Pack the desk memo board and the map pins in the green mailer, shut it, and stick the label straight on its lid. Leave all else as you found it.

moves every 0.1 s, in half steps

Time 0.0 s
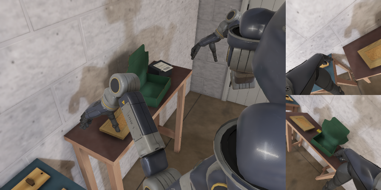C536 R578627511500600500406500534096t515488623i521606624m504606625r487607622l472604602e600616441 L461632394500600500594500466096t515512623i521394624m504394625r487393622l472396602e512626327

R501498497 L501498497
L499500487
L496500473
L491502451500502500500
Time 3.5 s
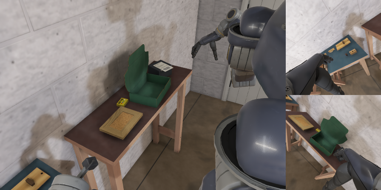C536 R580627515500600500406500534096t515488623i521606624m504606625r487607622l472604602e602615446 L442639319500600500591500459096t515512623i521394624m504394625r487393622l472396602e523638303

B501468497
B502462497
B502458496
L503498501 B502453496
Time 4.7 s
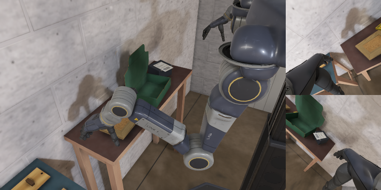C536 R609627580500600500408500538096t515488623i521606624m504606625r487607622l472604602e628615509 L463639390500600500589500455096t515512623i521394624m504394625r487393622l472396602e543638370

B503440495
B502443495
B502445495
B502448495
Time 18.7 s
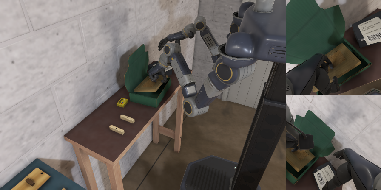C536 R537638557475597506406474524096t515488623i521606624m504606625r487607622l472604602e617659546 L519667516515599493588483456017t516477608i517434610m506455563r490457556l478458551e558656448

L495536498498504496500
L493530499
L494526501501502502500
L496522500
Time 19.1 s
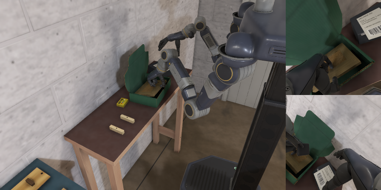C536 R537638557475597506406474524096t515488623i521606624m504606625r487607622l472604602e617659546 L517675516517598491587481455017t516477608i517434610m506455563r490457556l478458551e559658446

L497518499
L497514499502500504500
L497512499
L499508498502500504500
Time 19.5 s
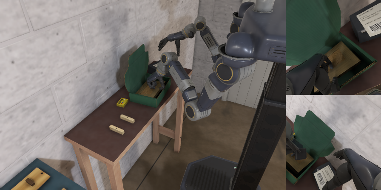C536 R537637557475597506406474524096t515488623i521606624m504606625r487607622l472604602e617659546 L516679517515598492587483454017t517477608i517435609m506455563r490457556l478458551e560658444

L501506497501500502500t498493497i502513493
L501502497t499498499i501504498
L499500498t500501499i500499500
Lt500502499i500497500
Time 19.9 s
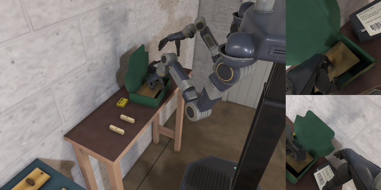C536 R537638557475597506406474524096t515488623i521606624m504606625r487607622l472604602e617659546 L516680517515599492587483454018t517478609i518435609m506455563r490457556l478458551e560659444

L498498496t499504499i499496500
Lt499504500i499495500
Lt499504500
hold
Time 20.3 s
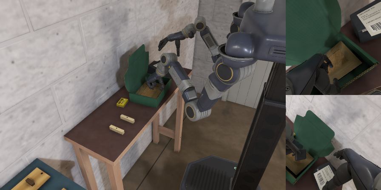C536 R537638557475597506406474524096t515488623i521606624m504606625r487607622l472604602e617659546 L516680517515599492587483454024t516482608i517430609m506455563r490457556l478458551e560659444

hold
L503488497503500501500
L503474497503500503500t499501501
L502456490503500507500t499500500i500499500m500500501r500501501l500500501
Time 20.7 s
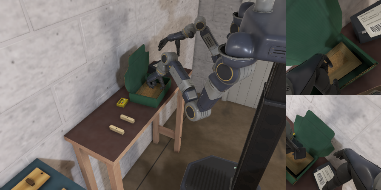C536 R537638557475597506406474524096t515488623i521606624m504606625r487607622l472604602e617659546 L516677517514599493588485454026t516483608i517429609m506455563r490457556l478458551e560659444

L503440483505500511500t500496499i500498499m500501505r500502504l501502503
L499430470506498513500t501495499i500499499m500502507r500501503l501503504
L492426455506498513500t501500499i500495499m500501507r500501506l501503504
L483438444505502511500t499509507i498487510m500500506r500501505l500501505
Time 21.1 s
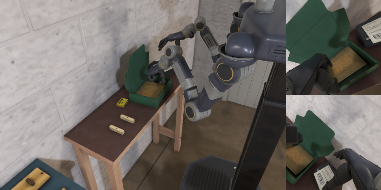C536 R537638557475597506406474524096t515488623i521606624m504606625r487607622l472604602e617659546 L515662511504600498589495454023t516480607i517427608m506457570r490459560l479461555e559659444

L475454437504510509500t499514514i498483517r500500504l500499503
L468472436503522505500t500517515i499484514m500500503r500500502l500499503
L462488438501532502500r500500502
L459494440500536500500
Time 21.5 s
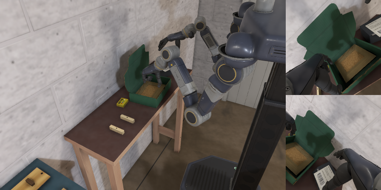C536 R537637557475597506406474524096t515488623i521606624m504606625r487607622l472604602e617659546 L507656497500600500581500441052t516498623i515406625m506457574r490459565l478461559e558660438

L459494440500536500500t500502501
L461496439500536500500t499501500
L461496439500538500500t499501500
L459496440500538500500
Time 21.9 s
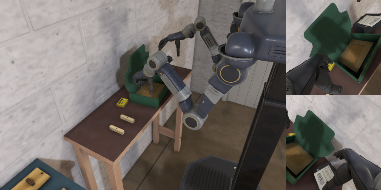C536 R537637557475597506406474524096t515488623i521606624m504606625r487607622l472604602e617659546 L498655484500600500561500421054t515500624i515406625m506457574r490459566l478461560e554660434

L459496440500536500500
L461496439500536500500
L460496442500536500500
L457496449500536500500
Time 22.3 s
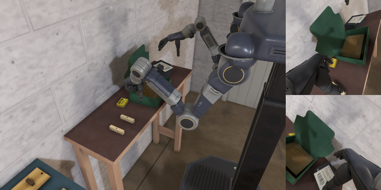C536 R537637557475597506406474524096t515488623i521606624m504606625r487607622l472604602e617659546 L488654471500600500536500407054t515501624i515406625m506457574r490459566l478461560e546657431

L455498459500536500500
L450502481501536502500
L446504503499536503500
L442506518498536501500
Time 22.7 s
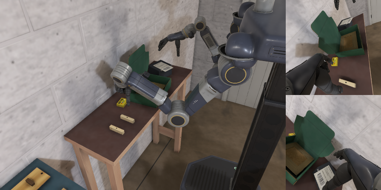C536 R537637557475597506406474524096t515488623i521606624m504606625r487607622l472604602e617659546 L476655467500600500509500400054t515501624i515406625m506457574r490459566l478461560e534650430

L439508526500536500500
L440508528501538502500
L440508528501536502500
L444508526500534500500
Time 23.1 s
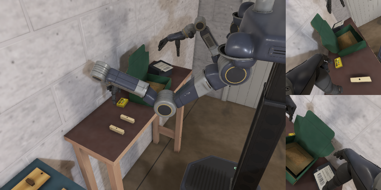C536 R537637557475597506406474524096t515488623i521606624m504606625r487607622l472604602e617659545 L462656473500600500480500402054t515501624i515406625m506457574r490459566l478461560e520636432

L449508524500530500500
L462506518501524502500
L476504511501516502500
L491502504
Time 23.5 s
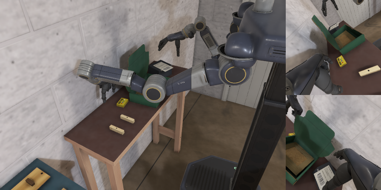C536 R537638557475597506406474524096t515488623i521606624m504606625r487607622l472604602e617659545 L453658478501600500462500408054t515501624i515406625m506457574r490459566l478461560e511619434

hold
hold
hold
hold
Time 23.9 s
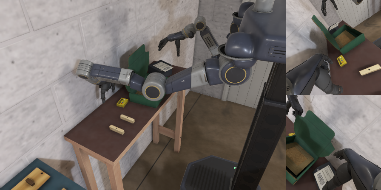C536 R537637557475597506406474524096t515488623i521606624m504606625r487607622l472604602e617659545 L453658478500600500462500408054t515501624i515406625m506457574r490459566l478461560e511618434

hold
hold
L504498500
L504498500500502500500
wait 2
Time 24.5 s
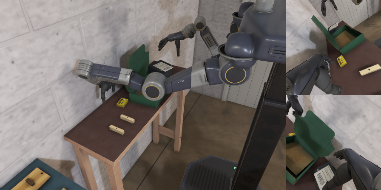C536 R537637557475597506406474524096t515488623i521606624m504606625r487607622l472604602e617659546 L453658478500600500461500408054t515501624i515406625m506457574r490459566l478461560e511618435

L504498498
Li500499500
Lt500502500i502497500m499499509r500501504
Lt500507500i504493500m498489531r499501522l502504511
Lt500510499i505492500m498460547r497478548l500493536
Lt500509499i504493500m498447539r497449551l495462547
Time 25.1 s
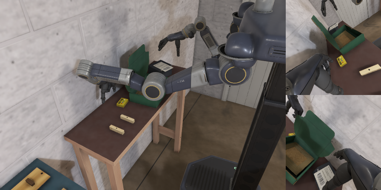C536 R537637557475597506406474524096t515488623i521606624m504606625r487607622l472604602e617659546 L453658478500600500461500408070t515507624i519399625m504445608r489459592l480464575e511618435

Li502496499m500452518r498437530l491434529
Lm500473502r500455507l493449508
Lm500487499l498474494
Lr500493498l500490495
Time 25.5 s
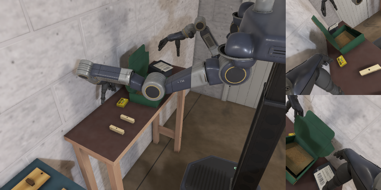C536 R537637557475597506406474524096t515488623i521606624m504606625r487607622l472604602e617659546 L453658478500600500461500408096t515512623i520398625m504396625r488396622l472402606e511618435

Lm500498500r500497499
Ll500498499
L505502502t500491502i501505500m500508500r500508500l501504502
L510510508i501508500m500512500r500512500l501508504
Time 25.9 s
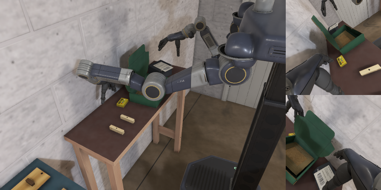C536 R537637557475597506406474524096t515488623i521606624m504606625r487607622l472604602e617659546 L453658478500600500461500408096t515510624i521400626m504396625r488395622l472398603e511618435

L518520520t500492501r500506500
L524532533t500496500i500498498r500504500l500504502
L530542541t500497500i500499499
L534546546t500497500m500502500
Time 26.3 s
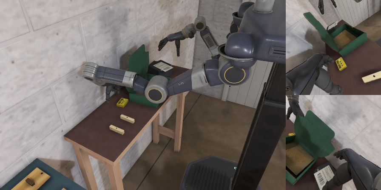C536 R537637557475597506406474524096t515488623i521606624m504606625r487607622l472604602e617659546 L458665485500600500461500408082t515502625i521404625m504405625r488404621l472404607e515625438

L533546547t500499500m500501500
L532546545t500497500i500502500m500501500
L528542536t500501500i500501500m500499500
L520540524t500501500i500499500
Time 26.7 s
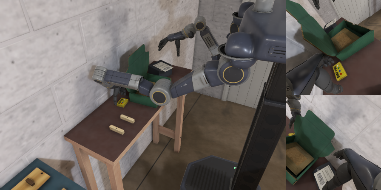C536 R537637557475597506406474524096t515488623i521606624m504606625r487607622l472604602e617659546 L464676495500600500461500408078t515499625i521407625m504406625r488405621l472405607e520631441

L511536515i500499500
L508530507
L506522504t500497500i500505500m500505500r500505500l500512503
L503514501
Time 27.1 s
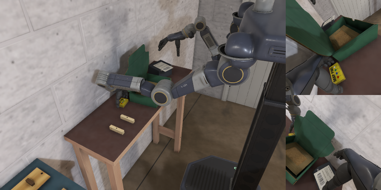C536 R537637557475597506406474524096t515488623i521606624m504606625r487607622l472604602e617659546 L466683498500600500461500408078t515500625i521407625m504407625r488406622l472408608e521632443

L502506499t500497500i500505500m500505500r500505500
Lt500497500i500505500m500505500r500505500l500505500
Lt500497500i500505500m500505500r500505500
Lt500497500i500505500m500505500r500505500l500503500
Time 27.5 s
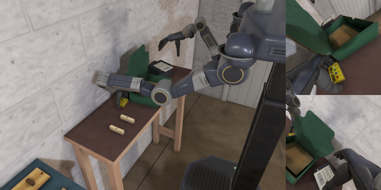C536 R537637557475597506406474524096t515488623i521606624m504606625r487607622l472604602e617659546 L466684498500600500461500408067t515496625i521414625m504414625r488413621l472419609e521632443

Lt500497500i500505500m500505500r500505500l500504500
Lt500497500i500505500m500505500r500505500l500504500
Lt500497500i500505500m500505500r500505500l500504500
Lt500501500i500501500m500501500r500506500l500499500
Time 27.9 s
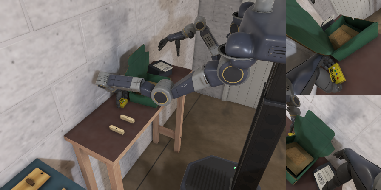C536 R537637557475597506406474524096t515488623i521606624m504606625r487607622l472604602e617659546 L466684498500600500461500408060t515494625i521419625m504419626r488419621l472423609e521632443

Lt500496500i500501500
Lt500490500i500503500m500501500
Lt500487499i500505499m500502499
Lm500503499
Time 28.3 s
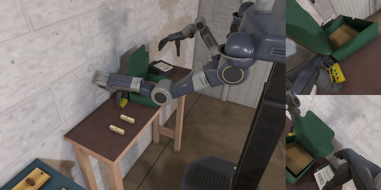C536 R537637557475597506406474524096t515488623i521606624m504606625r487607622l472604602e617659546 L466684498500600500461500408058t515492625i521419625m504418626r488424622l472422609e521632443

Lt501489499i500508499m500506499r500502500l500502500
L503494497
L499482494
L495466485t500488500
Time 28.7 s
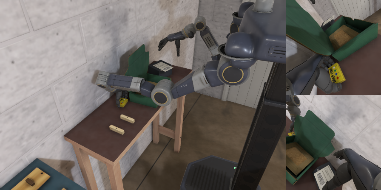C536 R537637557475597506406474524096t515488623i521606624m504606625r487607622l472604602e617659546 L466683497500600500461500408058t515492624i521420625m504419625r488425622l472423609e521632442

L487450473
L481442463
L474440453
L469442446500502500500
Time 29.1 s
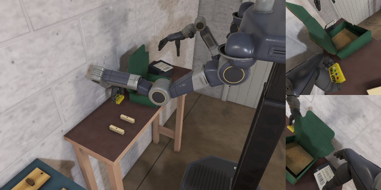C536 R537637557475597506406474524096t515488623i521606624m504606625r487607622l472604602e617659546 L461671490500600500461500408058t515492625i521420625m504419625r488425622l472423609e517628439

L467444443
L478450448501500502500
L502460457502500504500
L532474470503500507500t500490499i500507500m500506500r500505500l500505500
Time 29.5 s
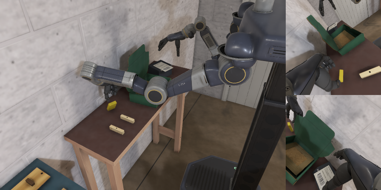C536 R537638557475597506406474524096t515488623i521606624m504606625r487607622l472604602e617659545 L456660479499600501460501408042t515482624i521426625m504424625r488425622l472423609e514625435

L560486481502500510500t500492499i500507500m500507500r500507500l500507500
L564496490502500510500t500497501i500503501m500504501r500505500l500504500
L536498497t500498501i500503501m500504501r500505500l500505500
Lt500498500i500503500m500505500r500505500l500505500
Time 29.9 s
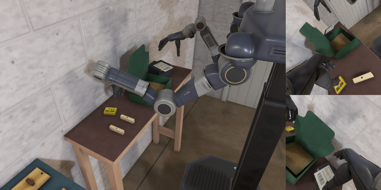C536 R537637557475597506406474524096t515488623i521606624m504606625r487607622l472604602e617659546 L466658476492600503460500408030t515476625i521431625m504430626r488432622l472430609e522638432

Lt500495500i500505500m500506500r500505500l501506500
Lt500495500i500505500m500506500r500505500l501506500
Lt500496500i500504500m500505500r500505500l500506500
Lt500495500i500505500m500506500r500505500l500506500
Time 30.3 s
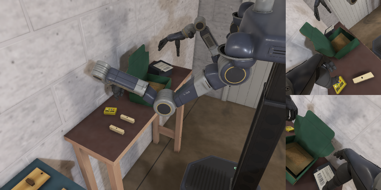C536 R537638557475597506406475524096t515488623i521606624m504606625r487607622l472604602e617659546 L466658476492600503460500408018t516471625i521438625m504437626r488439622l473438610e522638433

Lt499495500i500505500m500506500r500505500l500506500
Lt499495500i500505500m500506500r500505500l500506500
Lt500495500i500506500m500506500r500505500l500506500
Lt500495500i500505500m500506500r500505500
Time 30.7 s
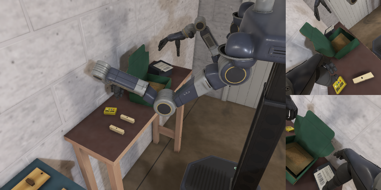C536 R537637557475597506406474524096t515488623i521606624m504606625r487607622l472604602e617659546 L466658476492600503460500408006t515465625i521444626m504445626r488445622l472445610e522638433

Lt500495500i500506500m500505500r500504500
L501500497t500506500i500492500m500491500r500491500l501492500
L497502497500496500500t500516500i500485500m500479501r500481500l499481500
L488506499499492498500t500523500i500478500m500478500r500479500l499477500
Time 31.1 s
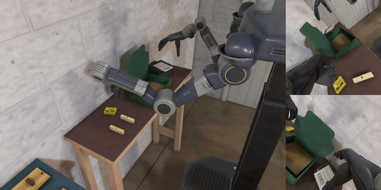C536 R537637557475597506406474524096t515488623i521606624m504606625r487607622l472604602e617659546 L465659476492600503461500408014t515468625i521440626m504438626r488439622l472439610e522638432

L482512499500488496500t500523499i500476499m500480499r500479500l500478500
L475514498499484494500m500485499l500486500
L472516497497482495500t500508500r500490500l502493499
L472518497498480496500i500497500l501495499
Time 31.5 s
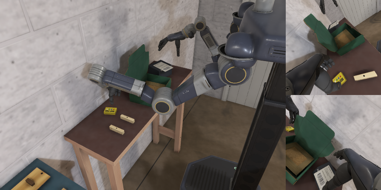C536 R537637557475597506406474524096t515488623i521606624m504606625r487607622l472604602e617659546 L460662476497600501472500404059t515490624i521417625m504416625r488418622l472417610e520635433

L472520497500482496500
L474526501500484496500
L477540506499488498500
L483550510
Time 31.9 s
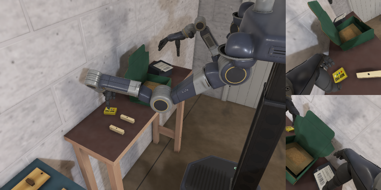C536 R537637557475597506406474524096t515488623i521606624m504606625r487607622l472604602e617659546 L454669476500600500484500401061t515491625i521416625m504415625r488416622l473413609e518633433

L490554511500498500500
L496552511
L500542509
L503532505t500495500i500505500m500505500r500505500l500505500
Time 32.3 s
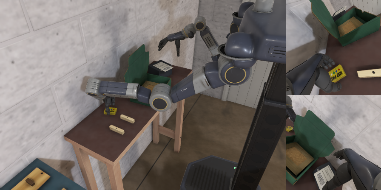C536 R537637557475597506406474524096t515488623i521606624m504606625r487607622l472604602e617659546 L452680479500600500485500401061t515491625i521416625m504415625r488416622l473413609e518632434

L503522501
L503514501i500505500m500505500r500505500l500505500
Lt500496500i500505500m500505500r500505500l500505500
Lt500496500i500505500m500505500r500505500l500505500
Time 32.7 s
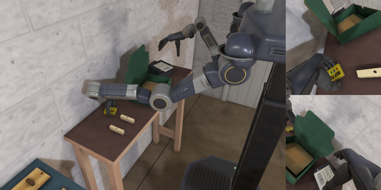C536 R537637557475597506406474524096t515488623i521606624m504606625r487607622l472604602e617659546 L452684480500600500485500401050t515486625i521422625m504421625r488422622l473420609e518632434

Lt500496500i500505500m500505500r500506500l500505500
Lt500496500i500505500m500505500r500506500l500505500
Lt500495500i500505500m500505500r500506500l500505500
Lt500500499i500505500m500505500r500506500l500505500
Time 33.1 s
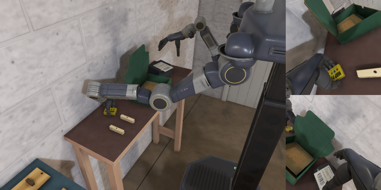C536 R537637557475597506406474524096t515488623i521606624m504606625r487607622l472604602e617659546 L452684480500600500485500401041t515483625i521427625m504428626r488428622l473427609e518632434

Lt500497500i500501500m500501500r500501499l500504500
Lt500492499i500501500r500502499
Lt500486498i500503499m500500499
Lt500485498i500505499m500502499r500501500
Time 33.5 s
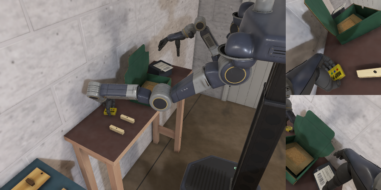C536 R537637557475597506406474524096t515488623i521606624m504606625r487607622l472604602e617659546 L452684480500600500485500401039t516482625i521428626m504428626r487429622l472430609e518632434

Lt500487498i500506499m500503499
Lt499487498i500508499m500505499r500502499l500502500
L503494497
L502482495
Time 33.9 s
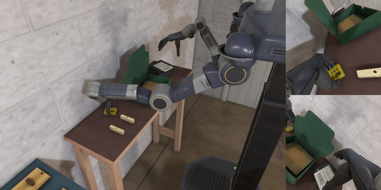C536 R537637557475597506406474524096t515488623i521606624m504606625r487607622l472604602e617659546 L452684479500600500485500401038t516482625i521428626m504428625r487429622l472432609e518632434

L503464492
L503442488500498500500
L509430485501498502500
L523430483502498504500
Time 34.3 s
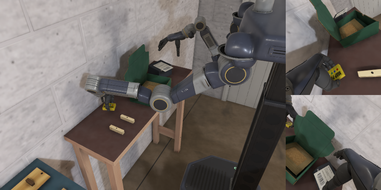C536 R537637557475597506406474524096t515488623i521606624m504606625r487607622l472604602e617659546 L452672477499600501486501401038t515482625i521428626m504428625r487429621l472432609e518633433

L544442482503500505500
L568460480504500509500
L585474478506500513500
L596478478507500515500
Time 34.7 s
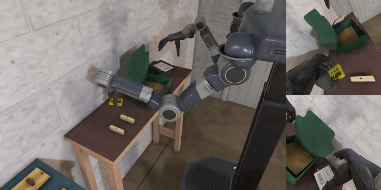C536 R537637557475597506406475524096t515488623i521606624m504606625r487607622l472604602e617659546 L465663473491600504487503401038t515482625i521428626m504428625r487429621l472432609e529645430

L600480482507500515500
L593486501505498511500
L582490524504494505500
L566496553502490499500
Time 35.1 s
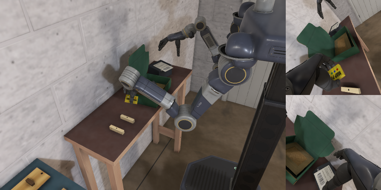C536 R537637557475597506406474524096t515488623i521606624m504606625r487607622l472604602e617659546 L485659473482598508489506401038t515482625i521428626m504428625r487429621l472432609e545657428

L553502577499488494500
L548502590498488492500
L546502594501486493500
L545504592501486493500
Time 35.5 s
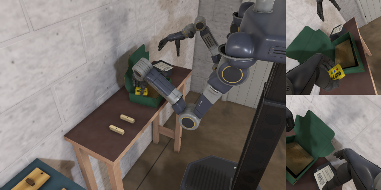C536 R537638557475597506406475524096t515488623i521606624m504606625r487607622l472604602e617659546 L497659492487599506499506400038t515482625i521428626m504428625r487429621l472432609e550658433

L544508590498486492500i499507498r501501500
L538520586498490490500
L529534581497494488500
L518546567496496486500
